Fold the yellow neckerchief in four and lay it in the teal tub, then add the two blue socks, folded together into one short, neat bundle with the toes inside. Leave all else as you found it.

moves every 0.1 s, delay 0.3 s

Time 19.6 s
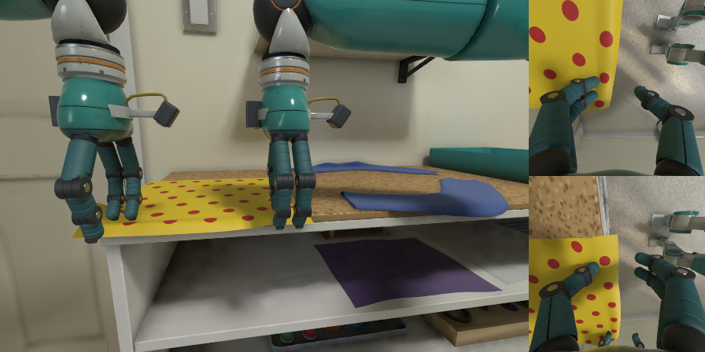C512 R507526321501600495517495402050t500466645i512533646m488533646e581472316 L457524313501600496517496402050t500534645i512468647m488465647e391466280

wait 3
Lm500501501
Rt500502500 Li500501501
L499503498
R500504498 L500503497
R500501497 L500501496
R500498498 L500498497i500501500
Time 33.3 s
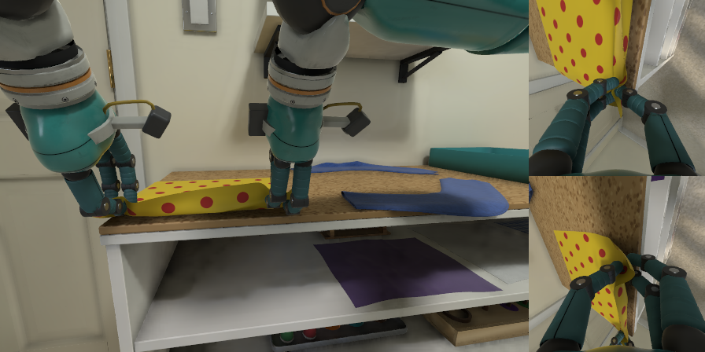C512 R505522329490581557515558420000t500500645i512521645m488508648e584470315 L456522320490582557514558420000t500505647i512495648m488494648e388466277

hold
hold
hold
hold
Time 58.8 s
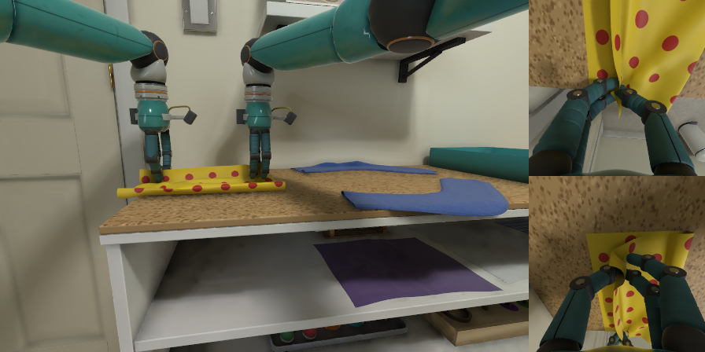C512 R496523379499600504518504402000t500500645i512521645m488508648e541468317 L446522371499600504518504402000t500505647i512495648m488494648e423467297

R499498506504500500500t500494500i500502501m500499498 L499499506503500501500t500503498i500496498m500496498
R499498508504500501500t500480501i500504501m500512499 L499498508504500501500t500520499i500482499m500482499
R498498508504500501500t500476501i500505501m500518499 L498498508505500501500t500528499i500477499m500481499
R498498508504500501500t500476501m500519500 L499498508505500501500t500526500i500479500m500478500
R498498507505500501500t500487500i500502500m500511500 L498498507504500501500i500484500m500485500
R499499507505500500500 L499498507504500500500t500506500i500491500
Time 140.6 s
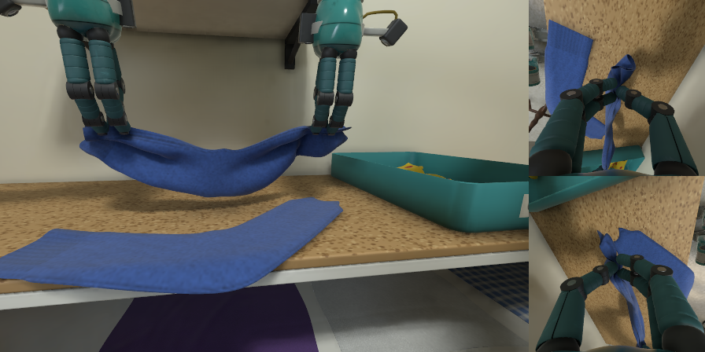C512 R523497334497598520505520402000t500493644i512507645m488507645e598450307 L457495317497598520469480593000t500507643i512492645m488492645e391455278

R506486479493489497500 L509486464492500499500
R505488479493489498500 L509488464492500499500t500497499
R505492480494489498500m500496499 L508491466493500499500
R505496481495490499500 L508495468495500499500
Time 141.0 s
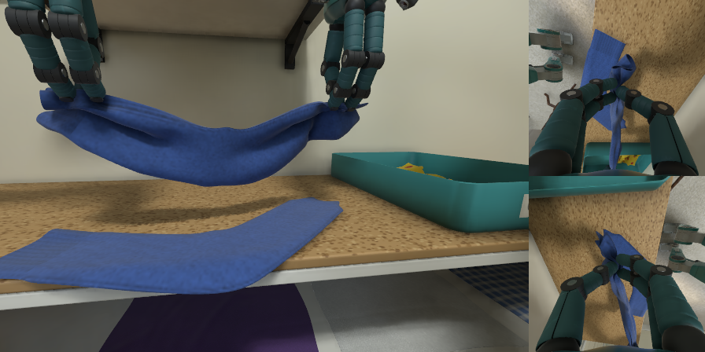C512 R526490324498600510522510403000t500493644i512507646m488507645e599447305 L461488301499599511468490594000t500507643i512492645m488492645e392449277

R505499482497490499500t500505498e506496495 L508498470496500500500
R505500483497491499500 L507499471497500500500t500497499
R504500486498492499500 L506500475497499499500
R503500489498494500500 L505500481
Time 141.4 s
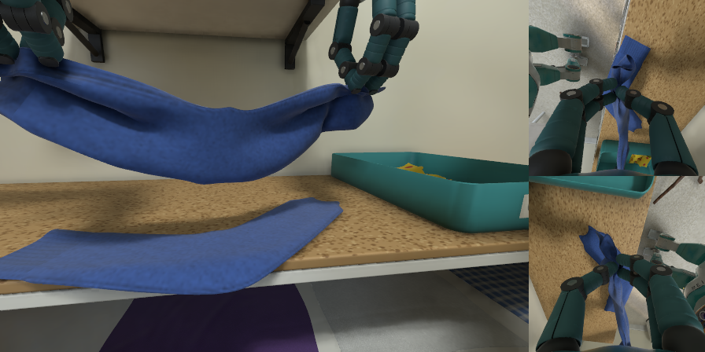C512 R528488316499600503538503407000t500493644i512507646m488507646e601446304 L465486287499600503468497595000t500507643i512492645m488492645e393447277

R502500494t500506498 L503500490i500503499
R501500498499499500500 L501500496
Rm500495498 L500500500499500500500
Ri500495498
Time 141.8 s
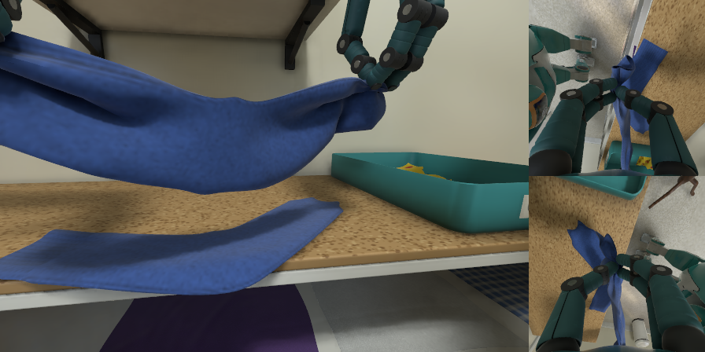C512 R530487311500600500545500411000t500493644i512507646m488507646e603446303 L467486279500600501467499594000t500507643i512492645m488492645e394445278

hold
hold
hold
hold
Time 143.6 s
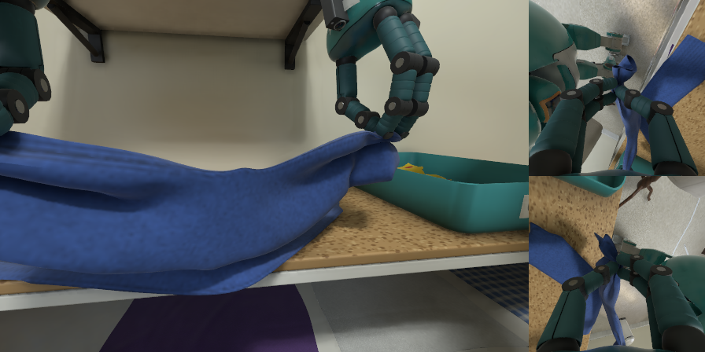C512 R531500308516594470543466416000t500494644i512507646m488507646e595452309 L468498276516594470470534589000t500507643i512492645m488493645e388460276

Lm500504499
Lt500495498i500505499
hold
R499504502 L499504502
R498509504 L498509504i500505498m500504498
R497513507499499500500 L496513506499501500500t500494498
R495514509499498500500 L495515509499502499500
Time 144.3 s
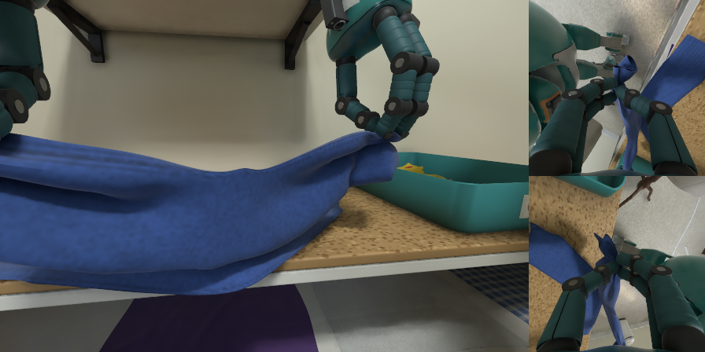C512 R531500308516594470543466416000t500494644i512507646m488507646e595452309 L468498276516594470470534589000t500507644i512493646m488493646e388460276

R493515513499496500500 L493515513498503499500
R492515515500495501500 L492514515497504499500m500505499
R492514517502493501500 L491515517496506498500i500506498m500505498
R492514517504491501500 L491516518496507497500
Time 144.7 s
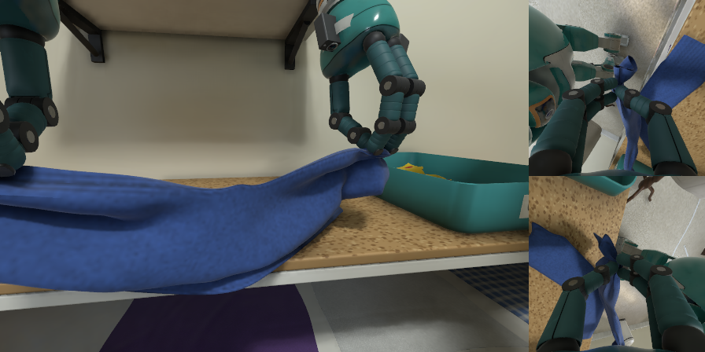C512 R529506311517594469545465418000t500494644i512507646m488507646e591456311 L467504279516593468472535589000t500506644i512493646m488493646e387464276

R491515517504490501500 L491516518495508497500t500494497e503510503
R490515518502489501500 L491516518494509496500m500505498
R490515518495489500500e480505507 L491515519494510495500
R491515518489489499500e473501508 L491514518493510496500
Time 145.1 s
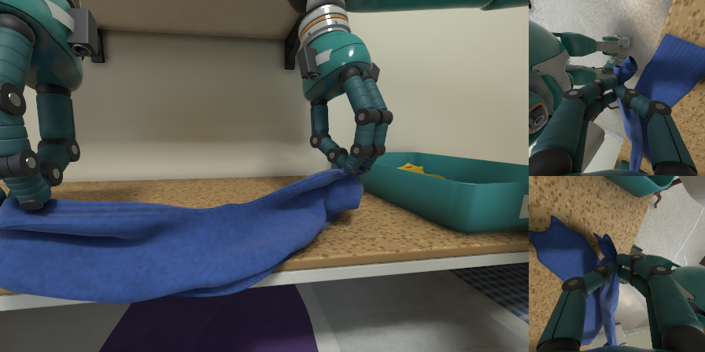C512 R526512319519595474554468422000t500493644i512507646m488507646e586460314 L463510286516591461481542589000t500506644i512493646m488493646e387470276

R491512518490490499500e473502507 L492512518494508496500
R491510517495492500500e477505505 L492511517494506497500e508505507
R492509516498495500500 L491510516495504498500e507497506
R492508516499498499500 L492508516496502499500e507497506
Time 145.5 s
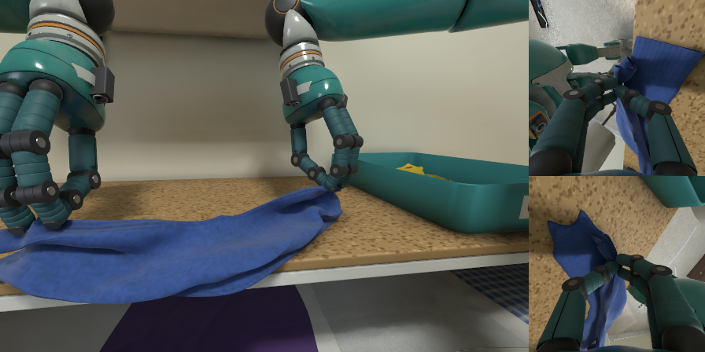C512 R522518326524592468566460436000t500494644i512507646m488507646e576461317 L459516294515585449497552586000t500506644i512493646m488493646e390475279

R493506514 L494505514497501500500e507498506
R494504511 L495504511e506498505
R497502506 L496502507499500500500e503498502
Le501498501
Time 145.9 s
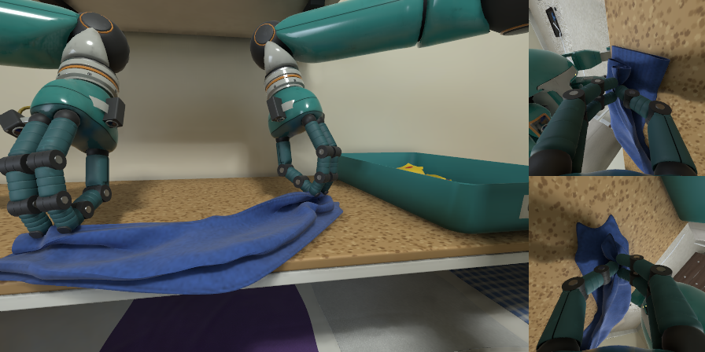C512 R518522333527590466569457442000t500494644i512507646m488507646e568464318 L455520301515580443503558582000t500506644i512493646m488493646e394475282

R500501500 L500501500
hold
hold
R500500500500500499500
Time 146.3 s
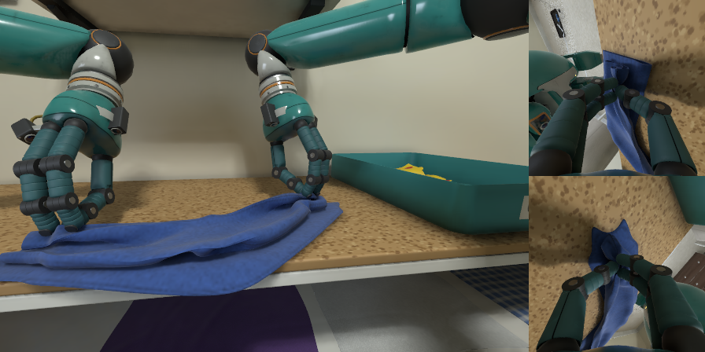C512 R517523335527590466569457441000t500494644i512507646m488507646e566464318 L454521303515579441503559581000t500506644i512493646m488493646e394474283

R500500500501500500500t500503498i500497499m500497499 L500500500502500501500t500496498i500504498m500504499
R499498501503500502500t500491501i500509501m500509501 L500499501505500501500t500504500i500496500m500496500
R499497501504500503500t500476502i500522501m500522501 L500497502508500502500t500515501i500486500m500486501
R498497501505500504500t500472502i500522501m500522501 L500497502508500502500t500519501i500482500m500482500
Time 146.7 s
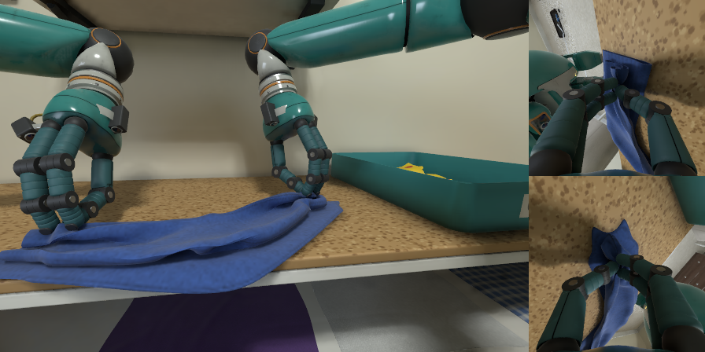C512 R517523335528590466569457441000t500494644i512507646m488507646e566464318 L454521303515580441503559581000t500506644i512493646m488493646e394474282

R498498501505500504500t500477500i500522500m500522500 L500497502508500502500t500516501m500485501
R499498501504500504500 L501497502508500502500
R498498501506500504500 L501497502509500502500
R498498501509500504500 L500498501509500502500
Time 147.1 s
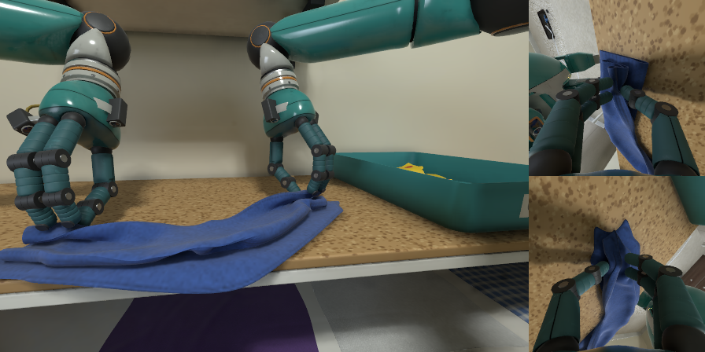C512 R516522336523593472571465439038t500471646i512526647m488526647e570463318 L454520304513586450501550587023t500521645i512480646m488481646e392471281

R499497500511500504500 L500497501508500502500
R500496499511501504500 L500496501506499502500
R500495499511501504500 L500496500505498502500
R500495499511502504500 L500496499505498502500
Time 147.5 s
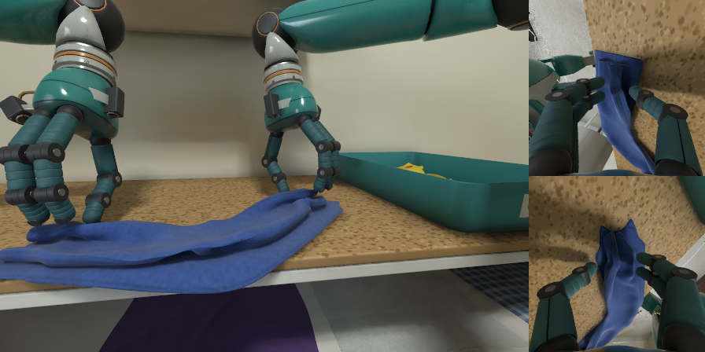C512 R515521337517597482573476436056t500463645i512536647m488536647e575461317 L454519305510592462500538592034t500526645i512475646m488476647e391469280

R501493499509503505500e514490495 L500493499506498502500
R501490500506505507500e516491494 L500489499510497503500
R502488500504507507500 L500487499513495504500
R502490499503510506500 L500487498513492505500
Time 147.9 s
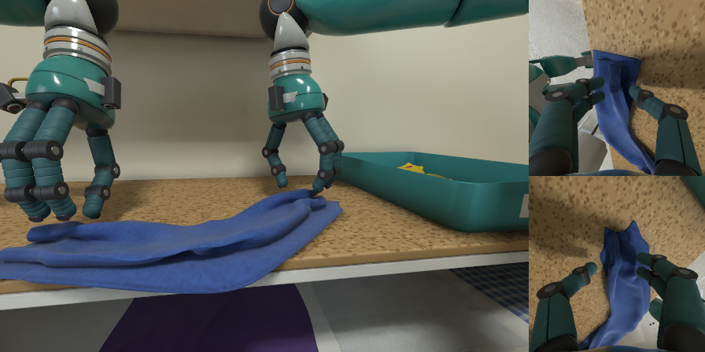C512 R515519337511599498572491431056t500463645i512536646m488536647e582458315 L454517305508595470497531595034t500526645i512475646m488475647e389467278

R501493499502513504500 L499488499510490504500
R501496499501516502500 L498491499506487503500
R501498499500517501500 L497493499503485503500
R502498498500517501500 L497493499502484502500e497491497
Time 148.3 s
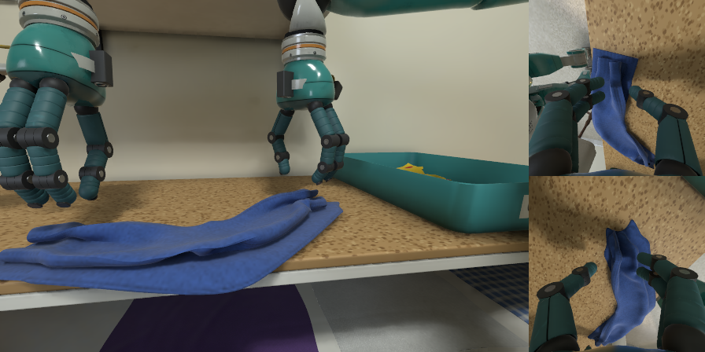C512 R515515337501600504564502423056t500463645i512536646m488536647e587456313 L454512305503599488486513598034t500526645i512475646m488475647e387462275

R502498498500517501500 L497493499502484502500e499490496
R502498499501518501500 L497493499502483502500
R502498499500518501500 L497494499501483501500
R501497499498518501500 L497494499501483501500
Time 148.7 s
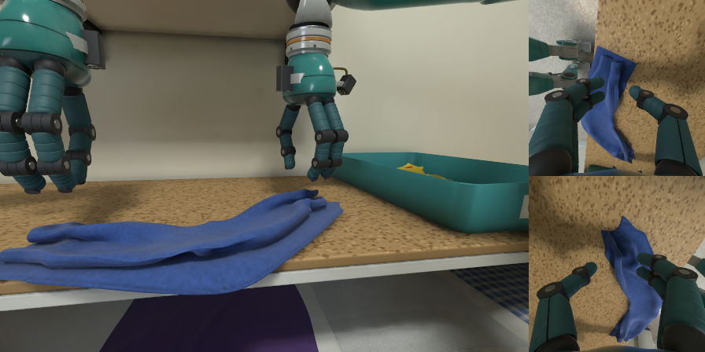C512 R516514336500600504542504409056t500463645i512536646m488536647e588456312 L453509305502600494464507593034t500526645i512475646m488475647e386458273

R501498499497517500500 L497494499502483501500
R501498499498517500500e500495499 L496494499502483501500
R501498498500517501500 L496494500501483501500
R502498498500518501500 L497494500501484501500
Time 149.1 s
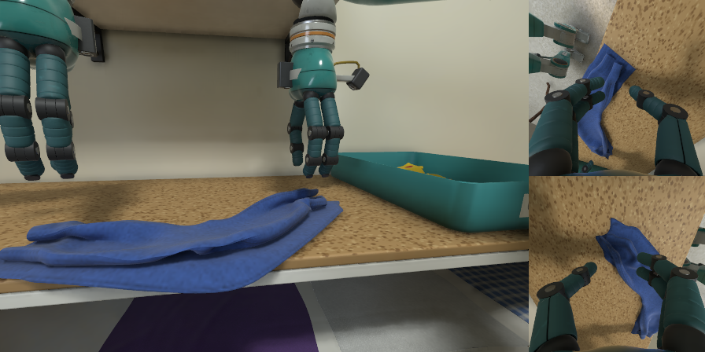C512 R517512335500600503516503401056t500463645i512536646m488536647e589455312 L452506304501600496442504581034t500526645i512475646m488475647e385456272

R502498499500518500500 L498494500502485501500
R502498499500517500500 L498495499502487501500
R501498499500517501500 L498496499501491501500
R501498499500518501500 L499498500500496500500
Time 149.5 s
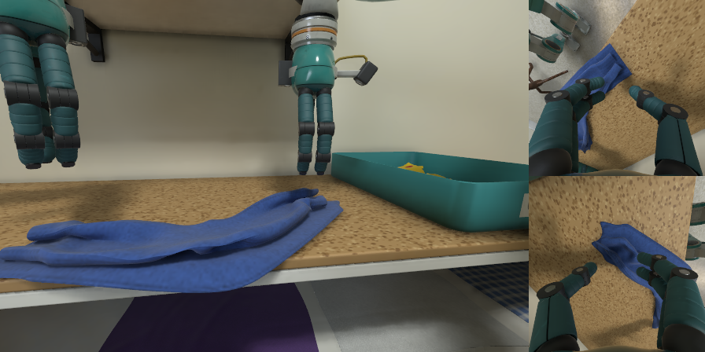C512 R517511335500600502490502401056t500463645i512536646m488536647e589454312 L450503304501600499423501564034t500526645i512475646m488475647e384454270

R502498499500518500500
R502498499500517500500
R501498499499516501500e502495498 L500500499500500500500
R501498499498513500500
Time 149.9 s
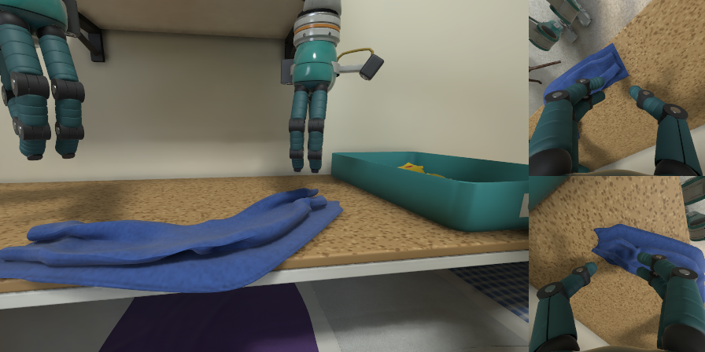C512 R518511334500600503464502407056t500463645i512536646m488536647e590453311 L449502304500600500417500555034t500526645i512475646m488475647e383453270

R501498499498509500500 L500500500
R500500500498505500500
hold
hold
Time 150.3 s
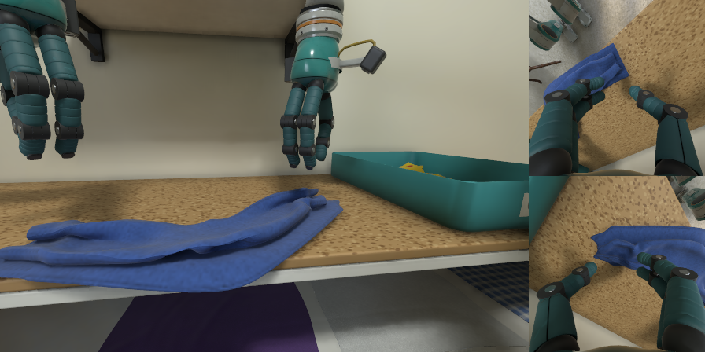C512 R518509334500600501445501416056t500463645i512536646m488536647e590452311 L449502304500600500417500555034t500526645i512475646m488475647e383453270

R500500499
R500504499 L498500500500498500500
R500514498 L495498500500494500500
R499522496 L491497500500490500500e495494492
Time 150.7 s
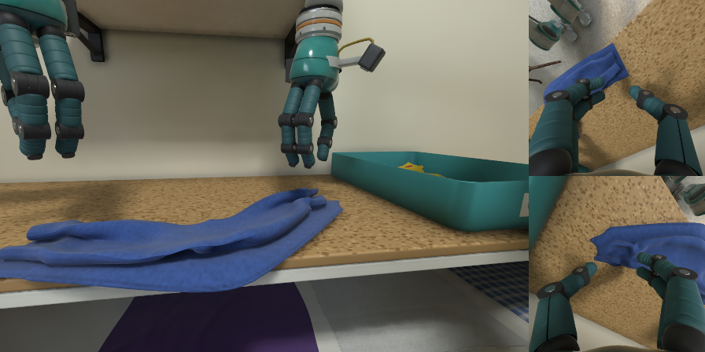C512 R518509334500600500443500418056t500463645i512536646m488536647e590452311 L449502304500600500417500555034t500526645i512475646m488475647e383453270

R499524496 L489496501500487500500
R499523497499500501500 L487496501500485500500
R500523499 L486496501500484500500
R500519500500500500500 L486496501500484500500
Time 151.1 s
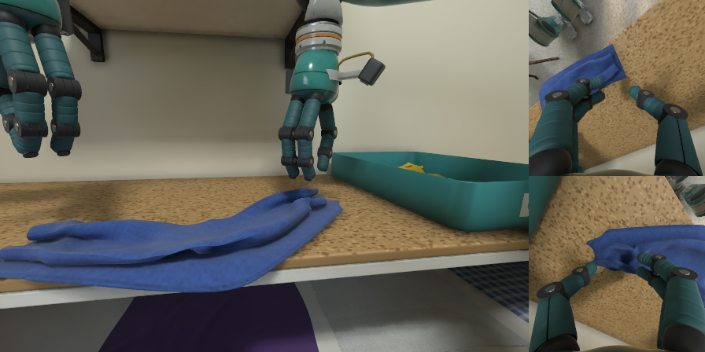C512 R518516333500600500443500418056t500463645i512536646m488536647e591455312 L447501304500600500411500546034t500526645i512475646m488475647e381452267

R500512500 L486496501500484500500
R500505500 L486495501500483501500
R500502500 L486495500500483501500
L486496500500484500500
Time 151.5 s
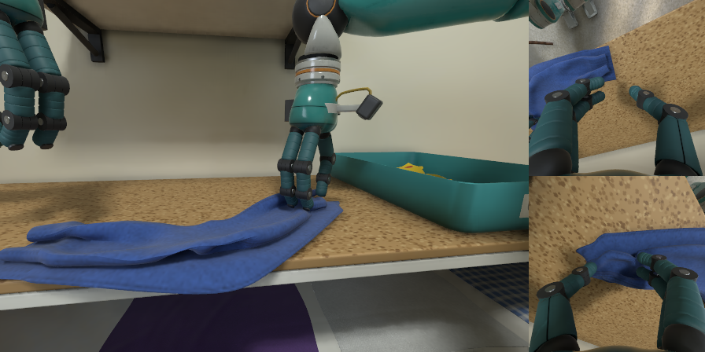C512 R518525332499600499443499418056t500463645i512536646m488536647e591460312 L441500305500600500403500524034t500526645i512475646m488475647e379451262

L487496501500485500500
L488496501500486500500
L490497501500488500500
Rt500500501 L492498501500491500500
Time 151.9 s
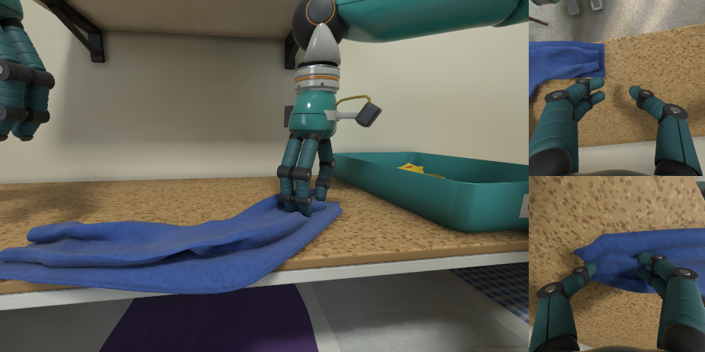C512 R518526332499600499443499418056t500463645i512536646m488536646e591460312 L435498305500600500400500500034t500526645i512475646m488475647e376450258

hold
hold
hold
R501502500
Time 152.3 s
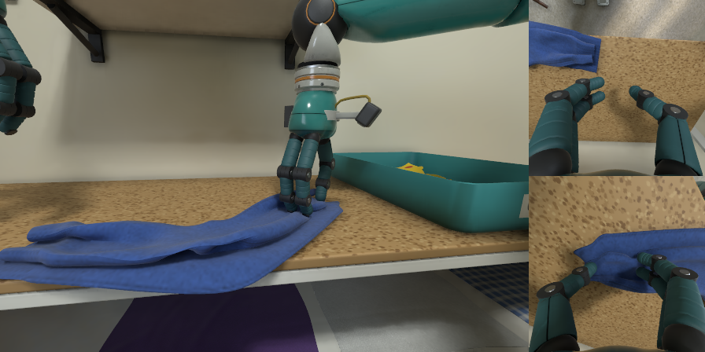C512 R518526332499600499443499418056t500463645i512536646m488536646e591460312 L431497305500600500401500484034t500526645i512475646m488475647e375450256

R500504500
Ri500500501
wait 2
R500503499t500509500i500492500m500492500 L500500500
R499502498500500500500t500512500i500488500m500488500
R498502497t500513499i500488499m500488500
R498503496t500513499i500487499m500488500
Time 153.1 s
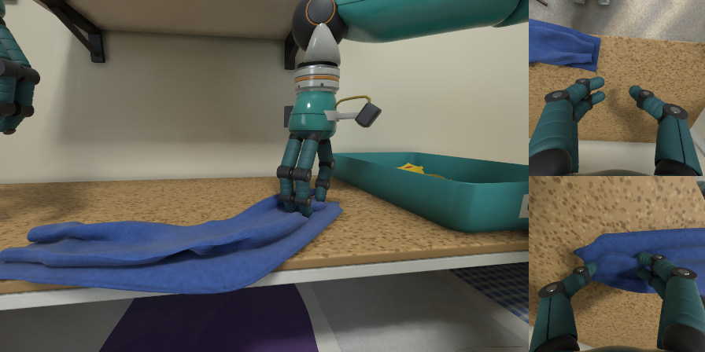C512 R518526332499600499443499418055t500463646i512535647m488535646e591460312 L431497305500600500401500484034t500526645i512475646m488475647e375450256

R498503496t500504499i500498499m500499500
R498502497t500505498i500497499m500497499
R498502497t500508498i500494499m500494499
R498502496t500510498i500493499m500493499
